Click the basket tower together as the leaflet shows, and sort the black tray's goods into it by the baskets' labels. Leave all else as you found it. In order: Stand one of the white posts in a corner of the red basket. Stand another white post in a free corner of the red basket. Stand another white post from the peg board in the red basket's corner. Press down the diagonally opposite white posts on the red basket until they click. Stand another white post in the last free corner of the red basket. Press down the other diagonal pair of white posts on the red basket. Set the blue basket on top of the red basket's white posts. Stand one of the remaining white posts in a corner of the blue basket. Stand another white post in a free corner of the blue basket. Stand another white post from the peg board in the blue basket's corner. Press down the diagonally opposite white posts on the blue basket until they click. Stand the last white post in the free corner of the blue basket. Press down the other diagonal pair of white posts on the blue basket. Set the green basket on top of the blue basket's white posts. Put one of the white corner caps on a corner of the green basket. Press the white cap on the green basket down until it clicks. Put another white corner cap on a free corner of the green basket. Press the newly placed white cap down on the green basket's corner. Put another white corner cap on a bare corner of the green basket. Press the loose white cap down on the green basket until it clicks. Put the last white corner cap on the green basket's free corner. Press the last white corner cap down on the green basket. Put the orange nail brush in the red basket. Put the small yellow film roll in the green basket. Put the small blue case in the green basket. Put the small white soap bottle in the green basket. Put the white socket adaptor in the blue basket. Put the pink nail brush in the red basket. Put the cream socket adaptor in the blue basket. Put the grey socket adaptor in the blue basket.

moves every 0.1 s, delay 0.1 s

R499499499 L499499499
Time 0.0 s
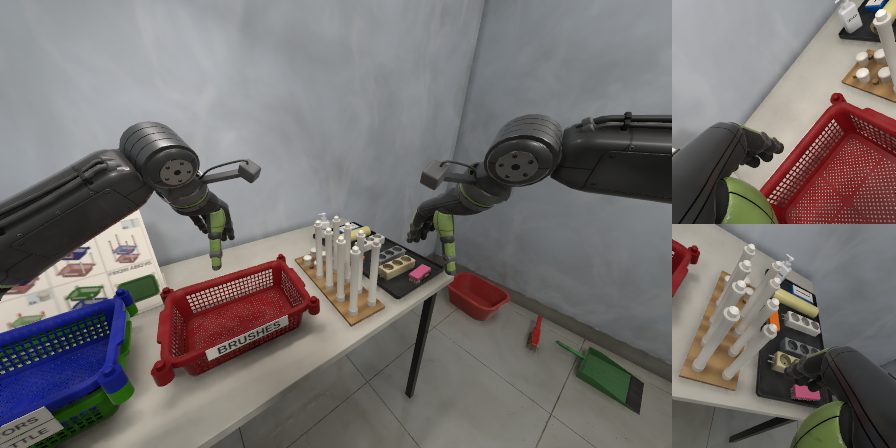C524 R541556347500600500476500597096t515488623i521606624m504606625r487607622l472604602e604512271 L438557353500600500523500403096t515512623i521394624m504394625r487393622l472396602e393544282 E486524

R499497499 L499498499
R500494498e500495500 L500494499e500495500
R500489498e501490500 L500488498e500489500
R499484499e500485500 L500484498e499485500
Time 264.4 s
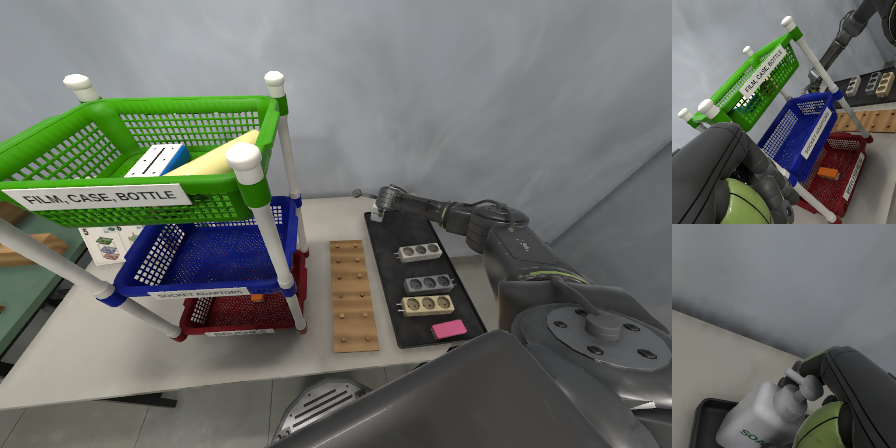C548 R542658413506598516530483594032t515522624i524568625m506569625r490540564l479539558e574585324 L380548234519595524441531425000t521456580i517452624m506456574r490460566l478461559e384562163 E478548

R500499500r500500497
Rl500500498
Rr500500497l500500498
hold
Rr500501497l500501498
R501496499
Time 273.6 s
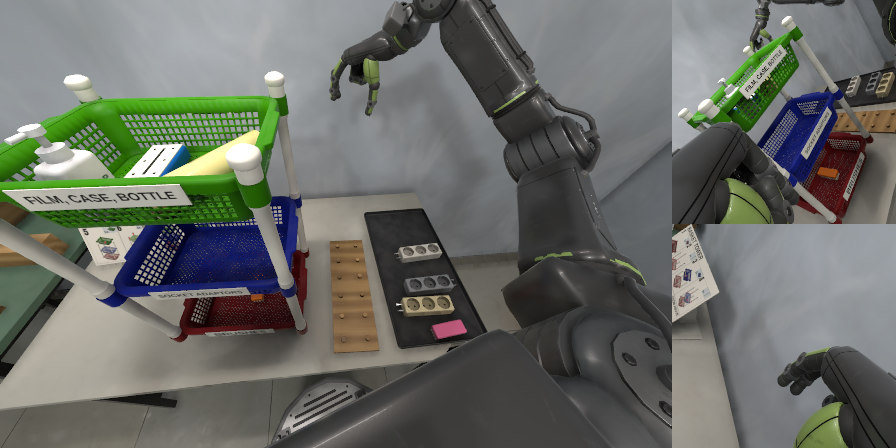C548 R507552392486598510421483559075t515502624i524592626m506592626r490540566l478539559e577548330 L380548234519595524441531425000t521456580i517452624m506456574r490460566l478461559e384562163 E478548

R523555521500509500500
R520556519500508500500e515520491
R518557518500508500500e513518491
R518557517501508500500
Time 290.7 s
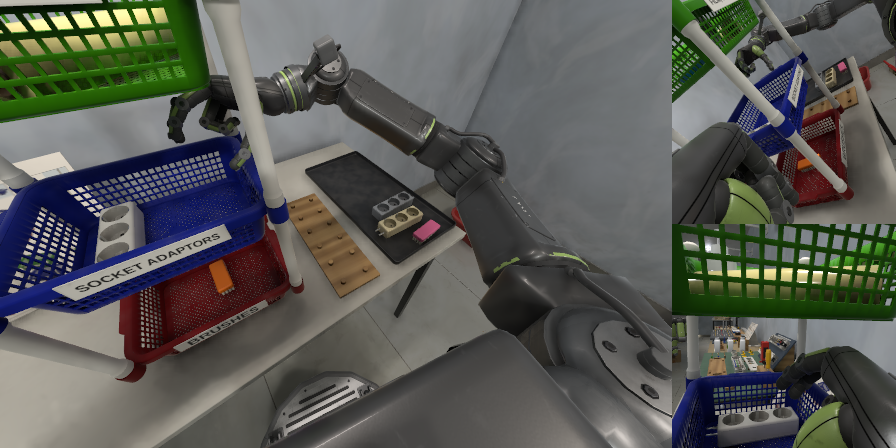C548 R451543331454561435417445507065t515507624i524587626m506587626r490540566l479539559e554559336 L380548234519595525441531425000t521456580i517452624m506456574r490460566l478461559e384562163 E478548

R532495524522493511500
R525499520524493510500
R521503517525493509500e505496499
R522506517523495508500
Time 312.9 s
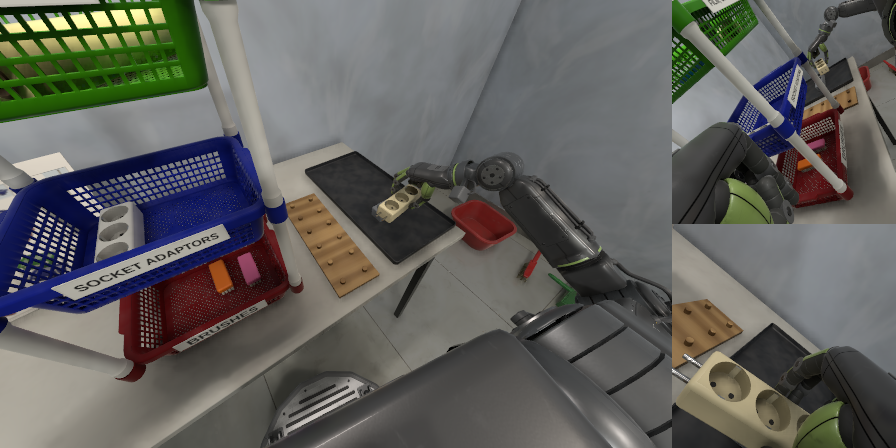C548 R540600368473595518432468566043t515518624i524576625m506577625r490542556l478542551e609589286 L380548234519595525441531425000t521456580i517452624m506456574r490460566l478461559e384562164 E478548

R455460490502476509500e482495535
R455461490502476509500e473501538
R455460491502475509500e465504541
R456458491502475508500
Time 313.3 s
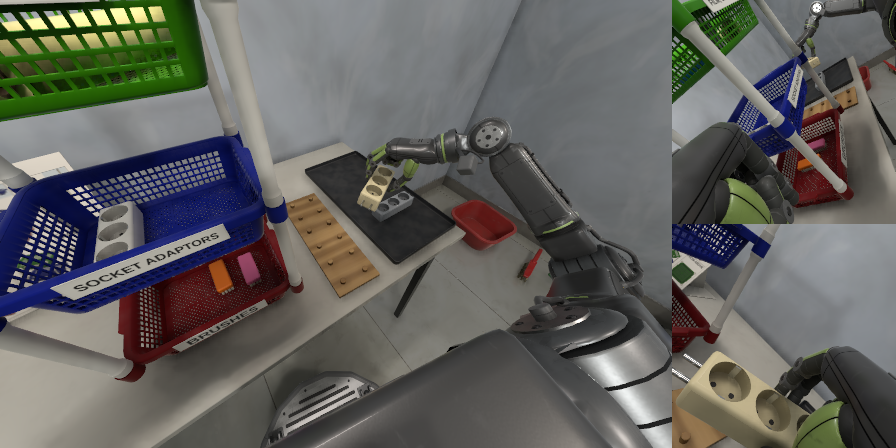C548 R520582363457590508418457537043t515518624i524576625m506577625r490542556l478542551e601587301 L380548234519595525441531425000t521456580i517452624m506456574r490460566l478461559e384562164 E478548

R457457491502476508500
R458456492502477509500
R458456493502477509500
R458455493502476509500
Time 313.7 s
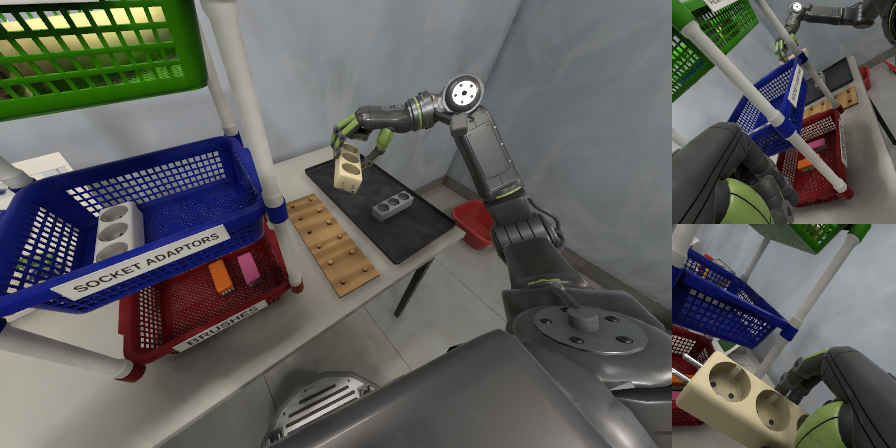C548 R500564358446584492416446504043t515518624i524576625m506577625r490542556l478542551e582585320 L380548234519595525441531425000t521456580i517452624m506456574r490460566l478461559e384562164 E478548

R457457492502476508500
R457462490502478508500
R460472488502480508500
R467482487502483506500
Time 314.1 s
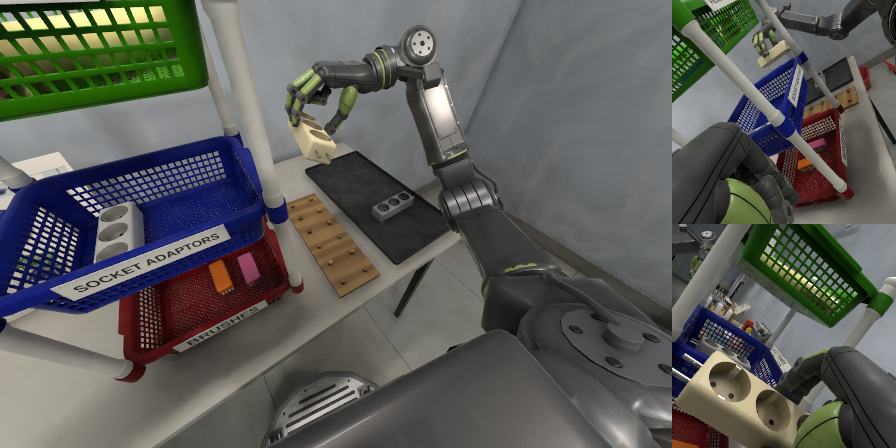C548 R481545354442577474427437474043t515518624i524576625m506577625r490542556l478542551e556575333 L380548234519595524441531425000t521456580i517452624m506456574r490460566l478461559e384562163 E478548

R481491491501490503500
hold
hold
R503499501500501501500
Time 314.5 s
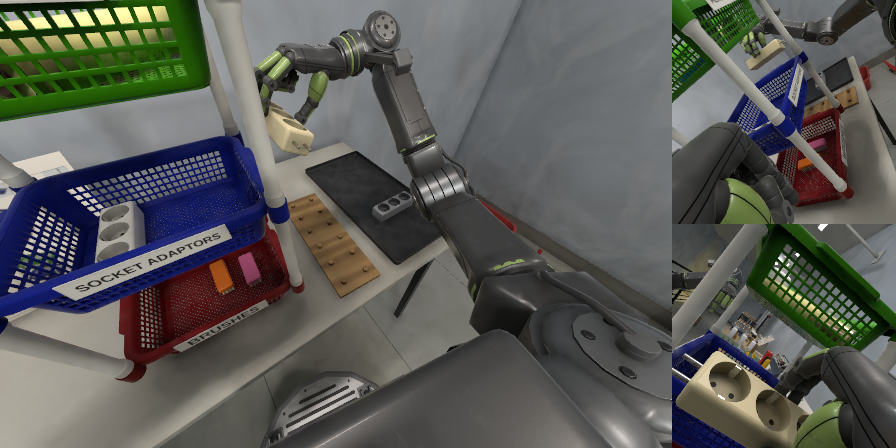C548 R471541349443575465436434461043t515518624i524576625m506577625r490542556l478542551e545571335 L380548234519595524441531425000t521456580i517452624m506456574r490460566l478461559e385562164 E478548

R499499499499501501500
R486499491495501504500
R473500483490502507500
R464501478487502508500
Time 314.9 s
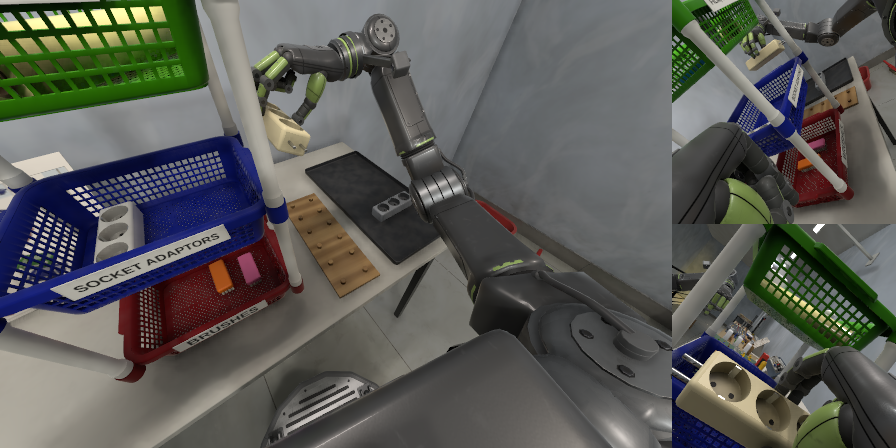C548 R468540348441572464438431464043t515518624i524576625m506577625r490542556l478542551e543573335 L380548234519595525441531425000t521456580i517452624m506456574r490460566l478461559e384562163 E478548

R460502475487502508500
R459505474489502507500
R459508474492502504500e481519489
R459513475497500500500e486506495
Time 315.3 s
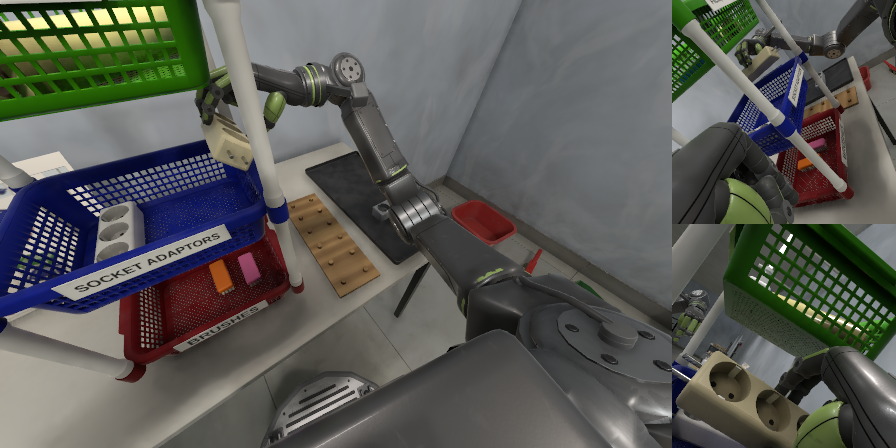C548 R451542337432557454445419479043t515518624i524576625m506577625r490542556l478542551e535585330 L380548234519595524441531425000t521456580i517452624m506456574r490460566l478461559e384562164 E478548

R461518476504499497500e488497499
R467523480510498492500e487490502
R474525484515498488500
R482523489517498486500
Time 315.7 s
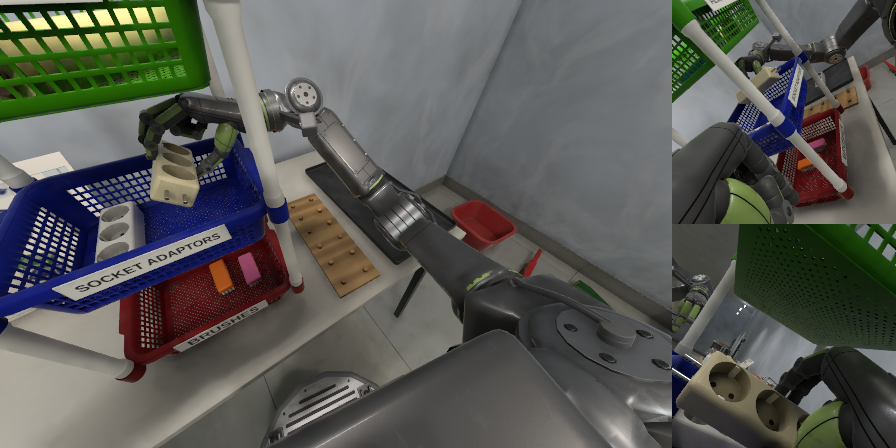C548 R433550327436563456441423475043t515518624i524576625m506577625r490542556l478542551e529584329 L380548234519595525441531425000t521456580i517452624m506456574r490460566l478461559e384562164 E478548

R488520492517498484500
R491517494516498484500
R491516494516498485500
R493516495513499487500
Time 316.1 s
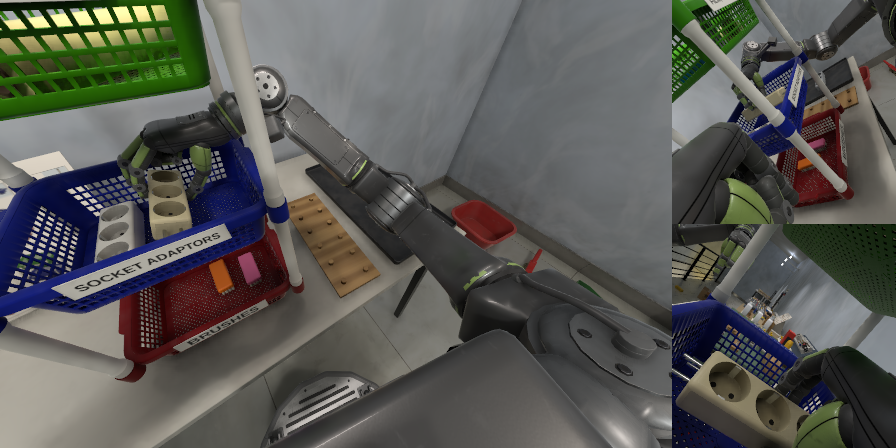C548 R427561323455585472427447456043t515518624i524576625m506577625r490542556l478542551e523574331 L381548234519595525441531425000t521456580i517452624m506456574r490460566l478461559e384562164 E478548

R496515496509500491500
R499509498504500496500
R501502500
R501500501500500500500
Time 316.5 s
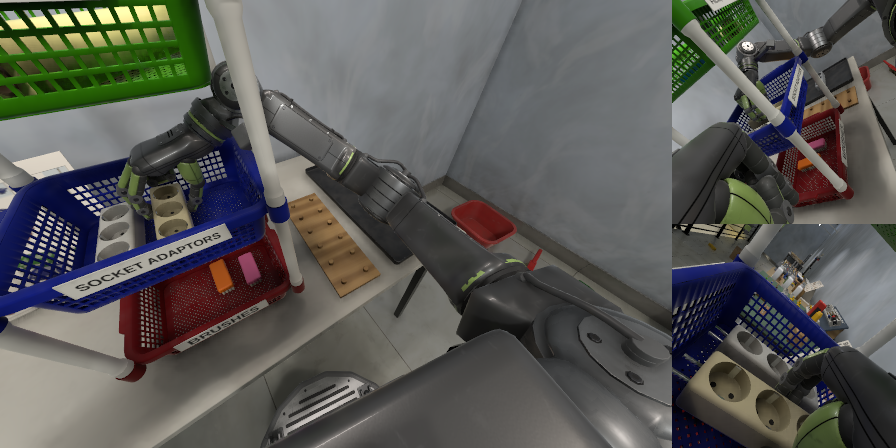C548 R425567322468594485421465449043t515518624i524576625m506577625r490542556l478542551e520569332 L381548234519595525441531425000t521456580i517452624m506456574r490460566l478461559e385562164 E478548

R501499500
hold
hold
R502498499
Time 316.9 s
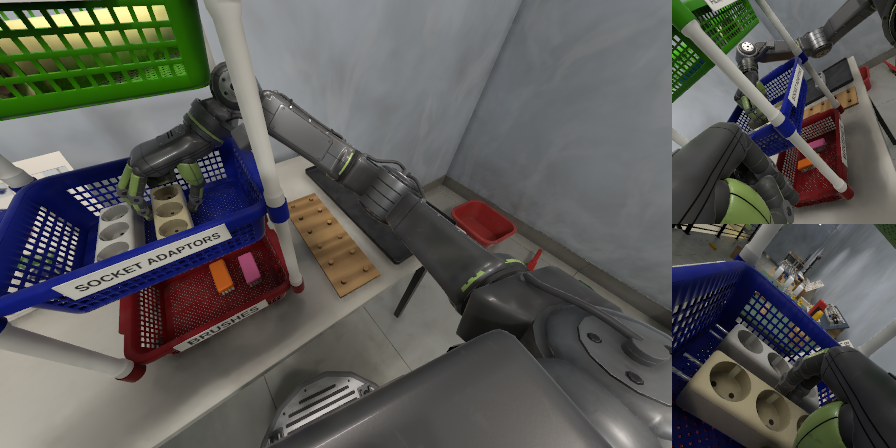C548 R425568322469594485421465449043t516518624i524576625m506577625r490542556l478542551e520569332 L381548234519595525441531425000t521456580i517452624m506456574r490460566l478461559e385562164 E478548

R503497499t501521496i499488498m499493498r500501499
hold
hold
hold
R501498500t501514498i500492499m500496499
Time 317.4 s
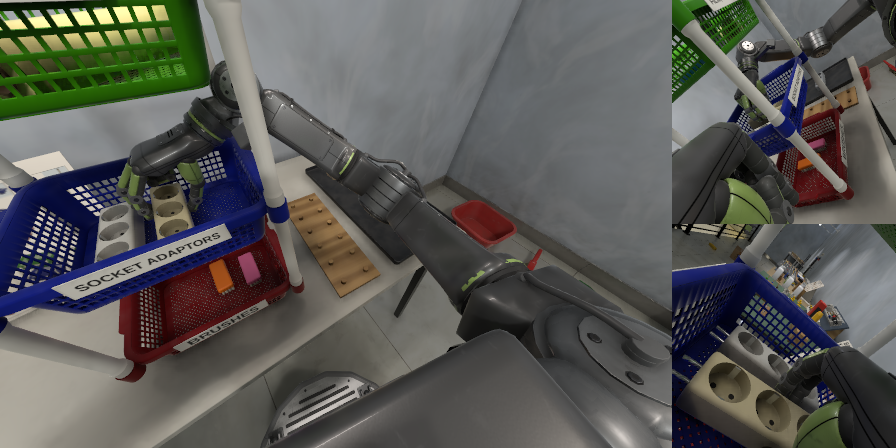C548 R425567322468594485421465449043t515518625i524576625m505576624r490543556l478542551e520569332 L381548234519595525441531425000t521456580i517452624m506456574r490460566l478461559e384562164 E478548

R501497500t500503500i500498500m500499500
Rt500499500i500502500m500501500
R501498499t500497500i500504500m500504500
R501497500t500493500i500507500m500507500r500499501l500500501
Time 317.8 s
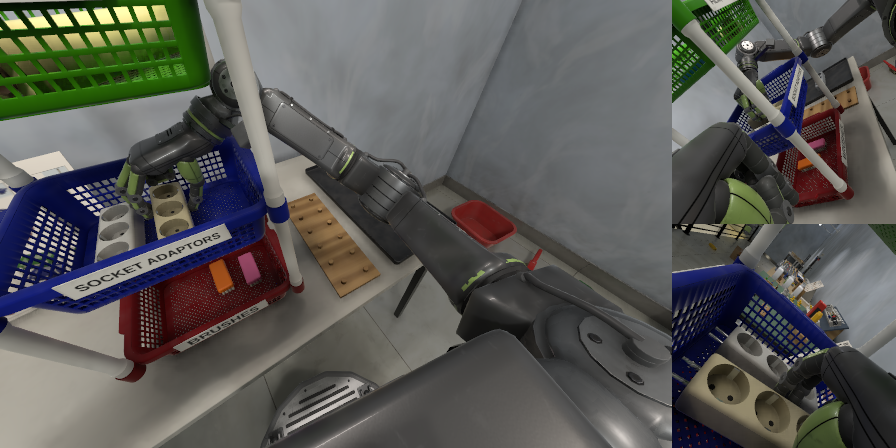C548 R425567322468594485421465449047t515516625i524577626m506577625r490543556l478542551e520569332 L381548234519595525441531425000t521456580i517452624m506456574r490460566l478461559e385562164 E478548

R502494500499500500500t501483499i500515499m500516500r500498504
R506487501494503500500t500487500i499512500m500511501r500499504l501498505
R509479503487506501500t500493500r500499507l500499503
R513478505481508501500t500499500m501501500l501497504
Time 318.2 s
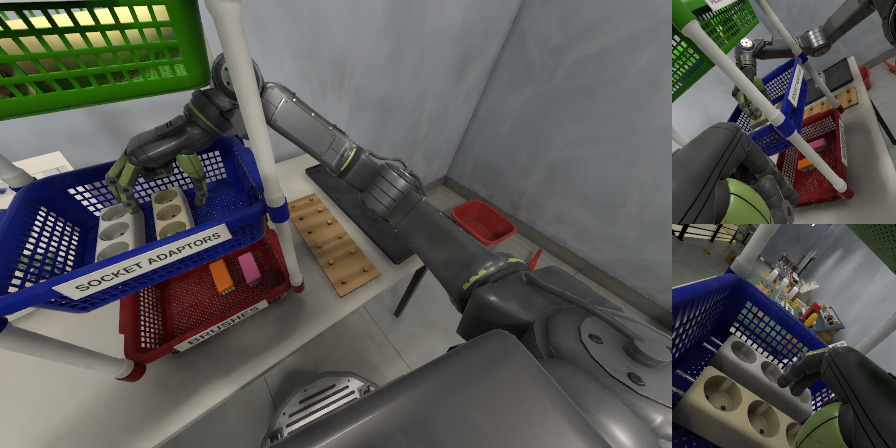C548 R427562322468592479420462454075t515501625i524591625m506591625r490541560l479540554e520568332 L381548234519595525441531425000t521456580i517452624m506456574r490460566l478461559e385562164 E478548

R516482505478509500500r500499505l501498503
R517485505476510499500r500500502e518511502
R517485505476511499500r500500502l500500502e519508503
R518484505476511498500
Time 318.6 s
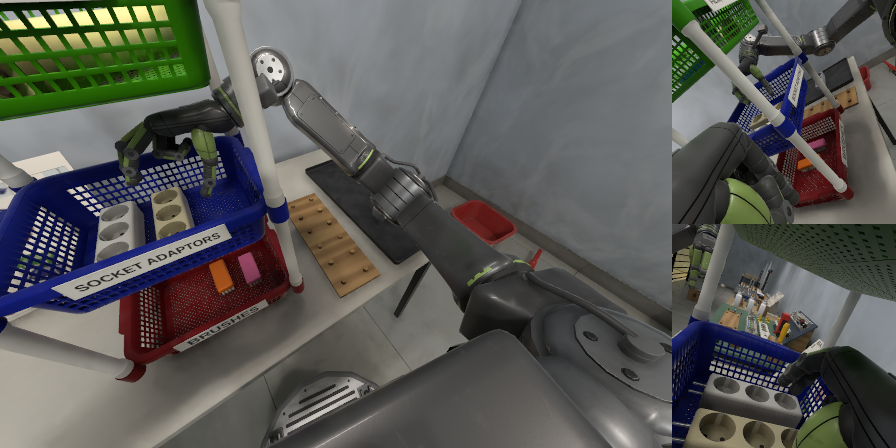C548 R433554323463581455415451482075t515502625i523592626m507592625r490540565l479538558e526571333 L381548234519595525441531425000t521456580i517452624m506456574r490460566l478461559e384562164 E478548

R521482505477510497500
R528480509478510498500l500501501
R536478515481509500500
R543481523493503504500
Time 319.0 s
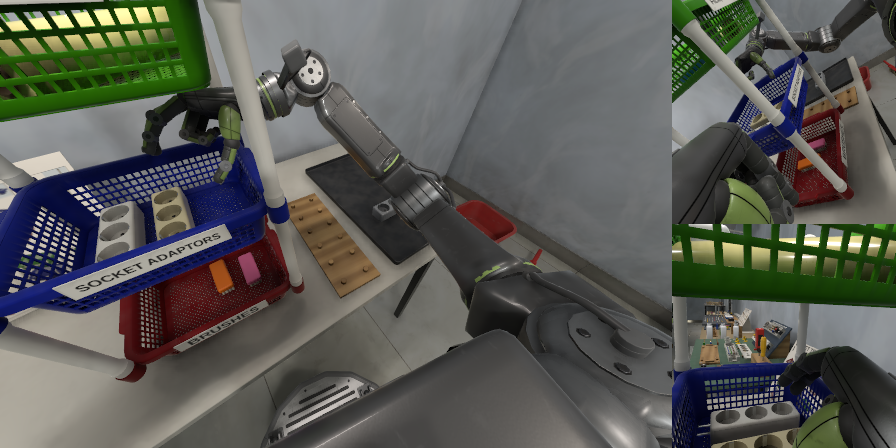C548 R443546326456563436413452512075t515502625i523592626m507592625r490540566l479539559e537575334 L381548234519595525441531425000t521456580i517452624m506456574r490460566l478461559e385562164 E478548

R545485528507497508500
R537492526517494510500
R527497522522492511500
R520501519523491510500
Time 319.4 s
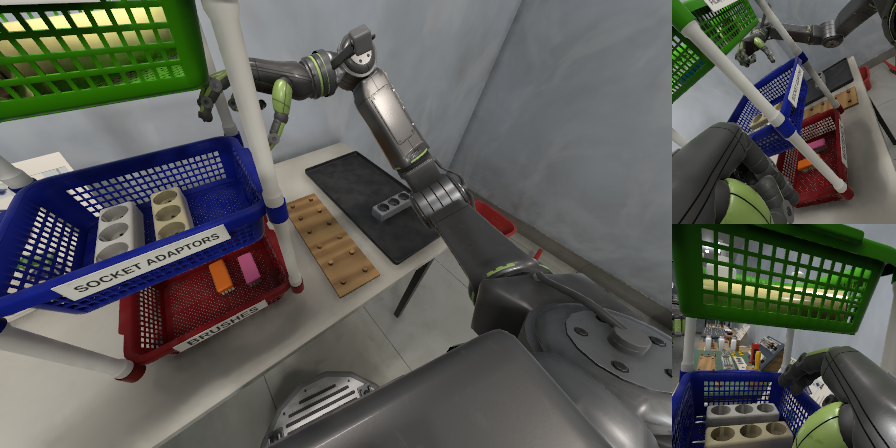C548 R460540337450565443420441502075t515502625i523592626m507592625r490540566l479539559e546576334 L380548234519595525441531425000t521456580i517452624m506456574r490460566l478461559e384562163 E478548

R516502517523492509500
R515502516523492509500
R517504516522493508500
R526511522515502502500
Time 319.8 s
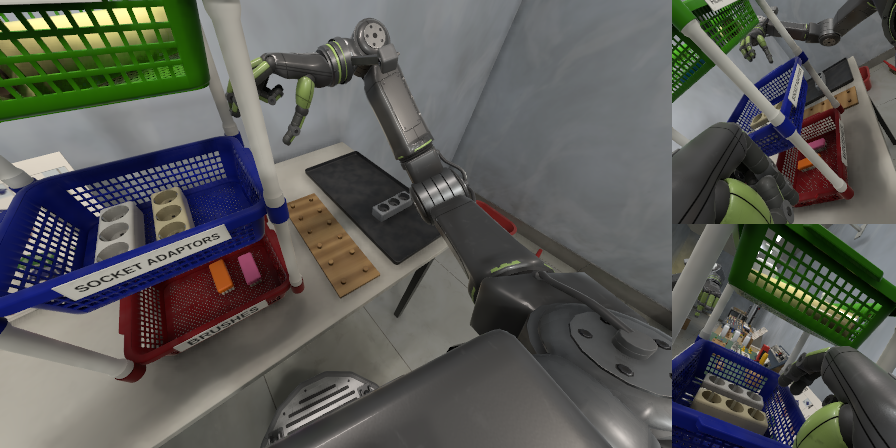C548 R467542346446575461430435471075t515502625i523592626m507592625r490540566l479539559e545573335 L380548234519595525441531425000t521456580i517452624m506456574r490460566l478461559e384562163 E478548

R536519529506513496500e537505496
R542527528500519493500
R544534523498522492500
R544537519498523492500
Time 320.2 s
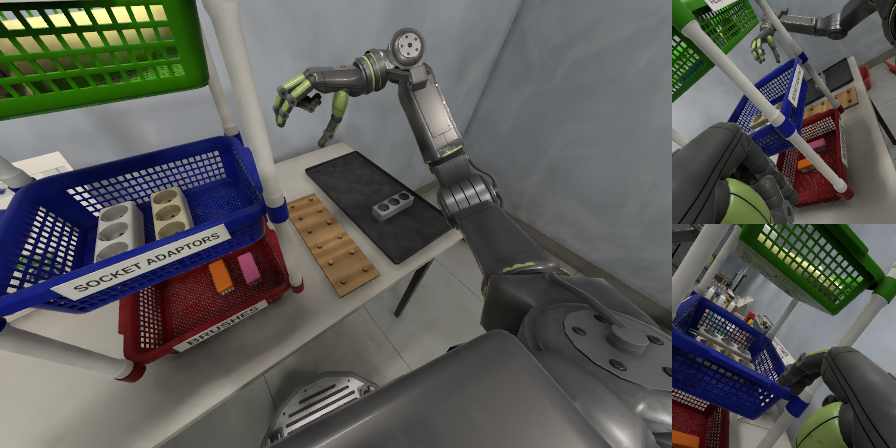C548 R482552358445581479421442480075t515502625i523592626m507592625r490540566l479539559e558575333 L380548234519595525441531425000t521456580i517452624m506456574r490460566l478461559e384562163 E478548

R543538518498522492500
R543539519498522491500
R543539520498522491500
R542538520498521492500e541501472
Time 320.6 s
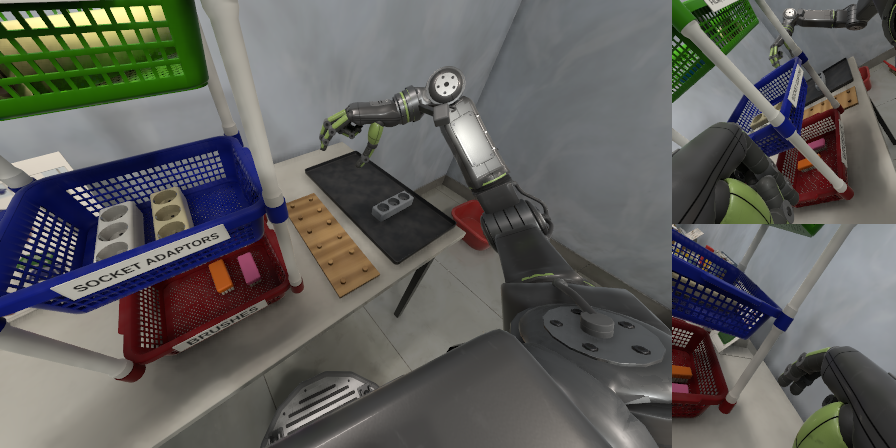C548 R502570367452587494413453511075t515502625i523592626m507592625r490540566l479539559e580582323 L380548234519595525441531425000t521456580i517452624m506456574r490460566l478461559e384562164 E478548

R542538521498521492500
R542537522498522491500
R543536523498522491500
R543535523499522491500
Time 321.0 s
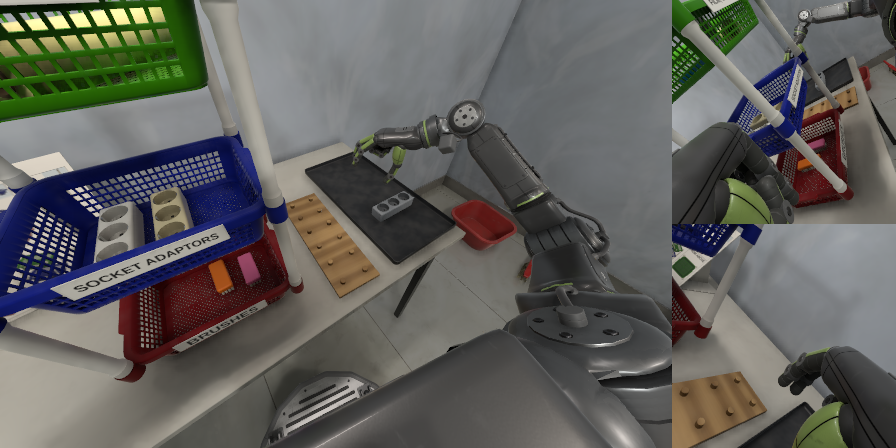C548 R521587376464593505416465541075t515502625i523592626m507592625r490540566l479539559e596582311 L380548234519595525441531425000t521456580i517452624m506456574r490460566l478461559e384562164 E478548

R544535523499522491500
R542535522498522492500
R539536521498522492500
R529537516498520492500
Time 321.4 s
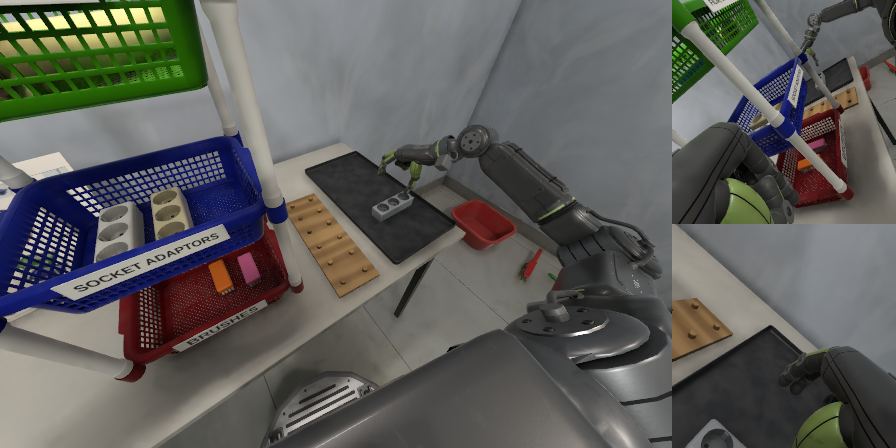C548 R541603386479597513431476568075t515502625i523592626m507592625r490540566l479539559e604579303 L380548234519595525441531425000t521456580i517452624m506456574r490460566l478461559e384562164 E478548

R518535510499516493500
R508522505500509496500
R501506501500503499500
hold
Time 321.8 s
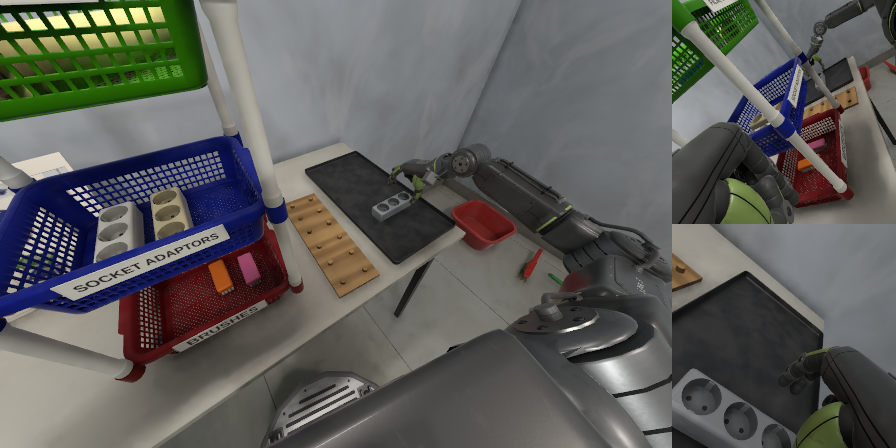C548 R548615390489598514444482581075t515502625i523592626m507592625r490540566l479539559e606579300 L380548234519595525441531425000t521456580i517452624m506456574r490460566l478461559e384562164 E478548

hold
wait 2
R499501501
R499501502
hold
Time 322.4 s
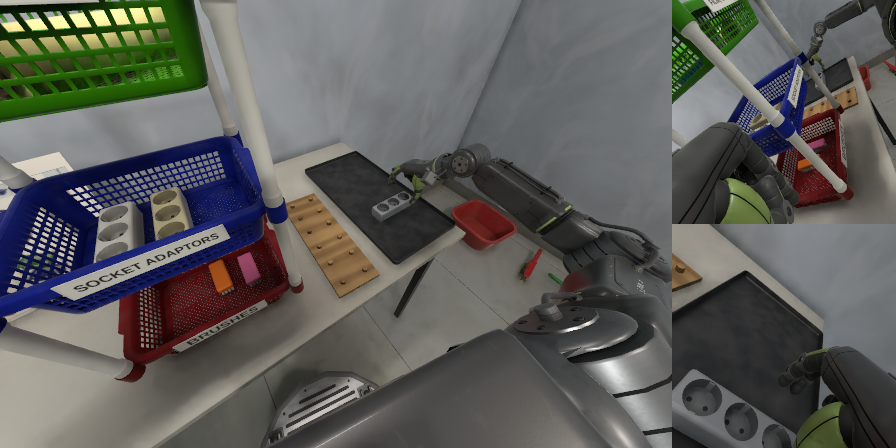C548 R548615390489598514444482581075t515502625i523592626m507592625r490540566l479539559e606579300 L380548234519595525441531425000t521456580i517452624m506456574r490460566l478461559e384562164 E478548

hold
hold
R499515501500501500500t500504500i500496500m500495500
R499529501500502499500
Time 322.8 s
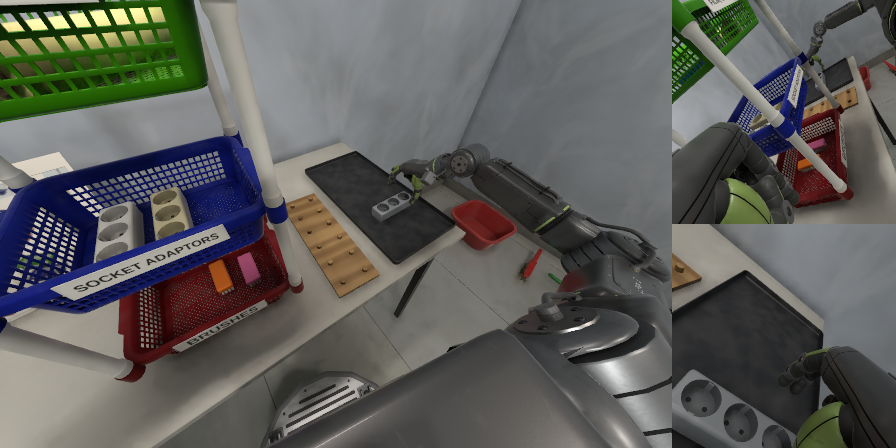C548 R548615391489598515444482581075t515502625i523592626m507592625r490540566l479539559e606579300 L380548234519595525441531425000t521456580i517452624m506456574r490460566l478461559e384562164 E478548

R500529501t500504500i500496500m500495500
R500520501t500504500i500496500m500495500
R500511501t500504500i500496500m500495500
Rt500504500i500496500m500495500
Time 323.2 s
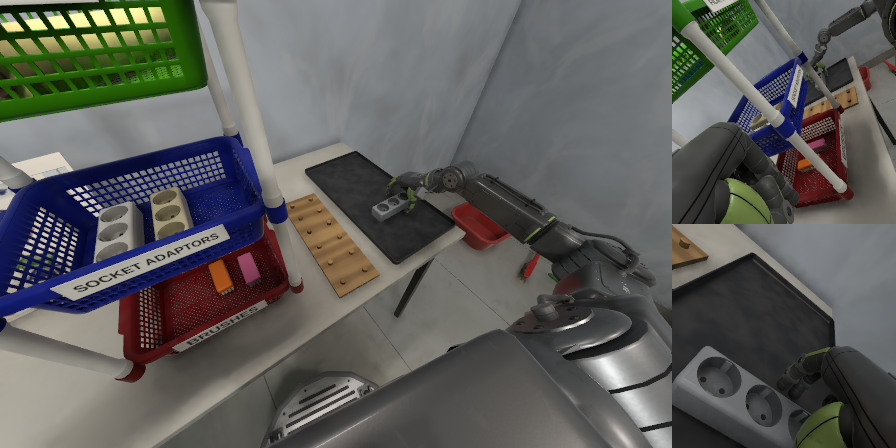C548 R548627390490598514445483582064t515507625i523586626m507585625r490540566l479539559e604584300 L380548234519595525441531425000t521456580i517452624m506456574r490460566l478461559e384562164 E478548

Rt500504500i500496500m500495500
Rt500504500i500496500m500495500
Rt500504500i500495500m500495500
Rt500504500i500495500m500495500
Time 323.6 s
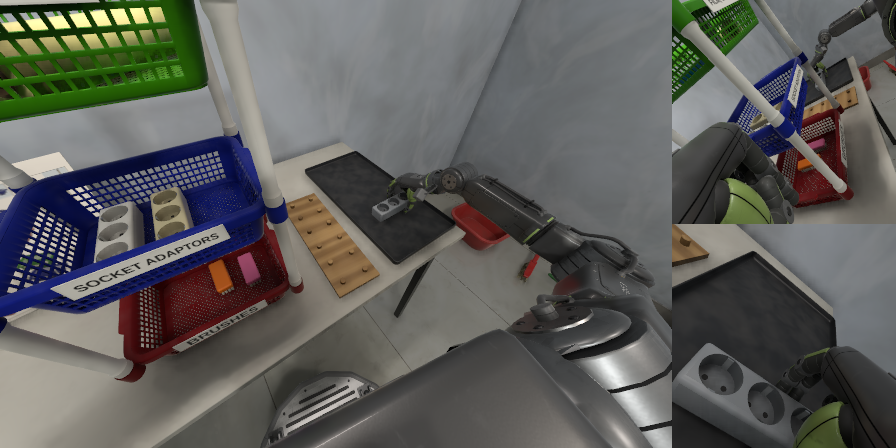C548 R548627391490598515445483582053t515512625i523581626m507579625r490540566l479539559e604584300 L380548234519595525441531425000t521456580i517452624m506456574r490460566l478461559e384562164 E478548

Rt500504500i500495500m500495500
Rt500504500i500495500m500495500
Rt500499500i500495500m499500500
Ri500494500m500501500
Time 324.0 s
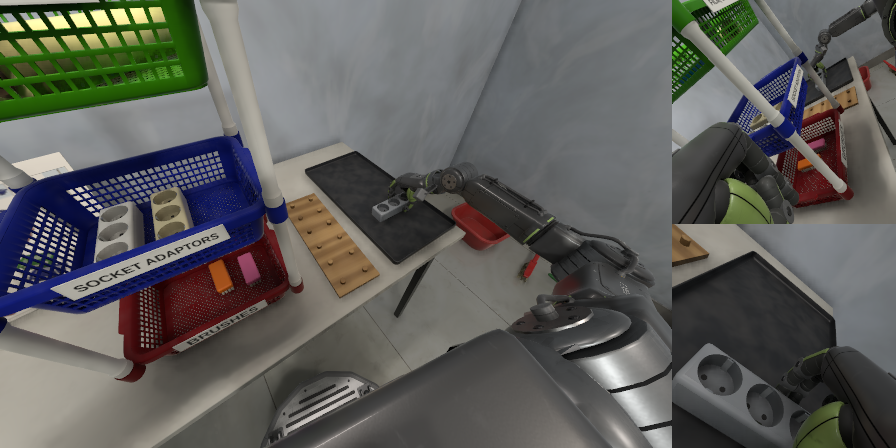C548 R548627391491598515445483582046t515514625i523575626m507574626r490540566l479539559e604584300 L380548234519595525441531425000t521456580i517452624m506456574r490460566l478461559e384562164 E478548

Rt500504499i500498499m500498499
Rt500514498i500496499m500493498r500500498l500500498
Rt501522496i499493498m500490497r500500497
R500498500t502522496i499491498m500490497l501500497
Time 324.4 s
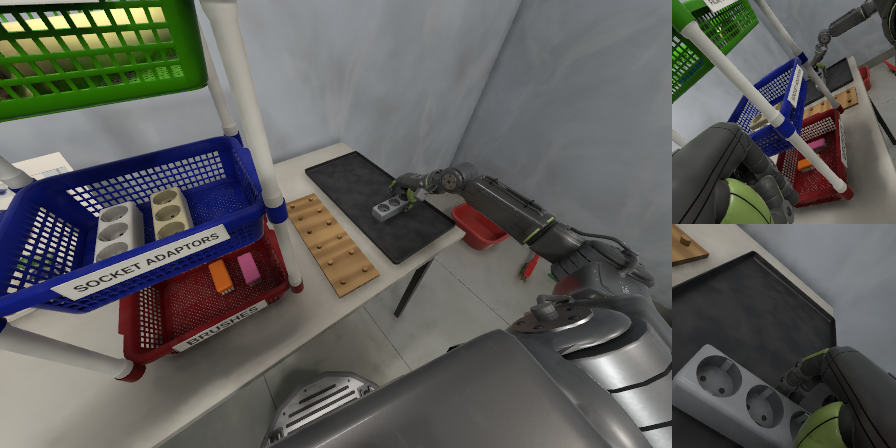C548 R548627391491598515445483582044t515515624i524574625m506574625r490540565l478539558e604584300 L380548234519595525441531425000t521456580i517452624m506456574r490460566l478461559e384562164 E478548

R500492500i499490498m500489497r500500497
R499484500500499501500r500500497l501501498
R496473498500494503500r500500497l501501498
R492464495501488505500t501521496r500500497l500500498
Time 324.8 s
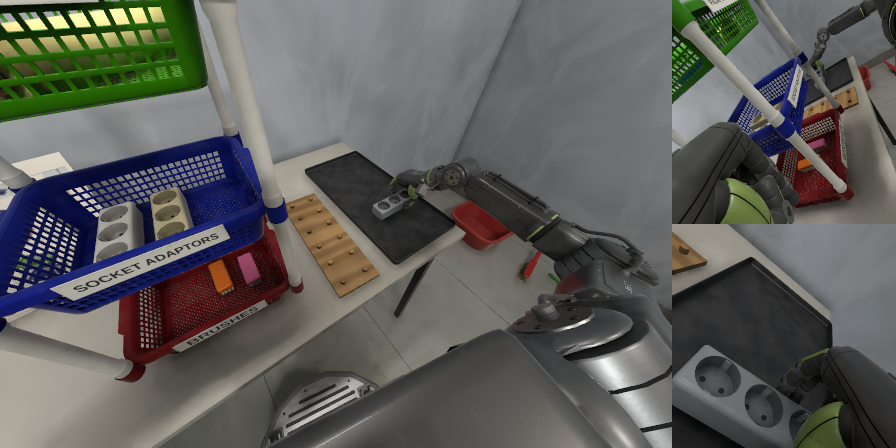C548 R548622390489598514444482581043t515516624i523573625m507573625r490540561l479540556e605583300 L380548234519595525441531425000t521456580i517452624m506456574r490460566l478461559e384562164 E478548

R484457490502484507500r500500497l500500498
R475456485501481508500
R467458481501479508500r500501498l500501498
R463461479502479508500
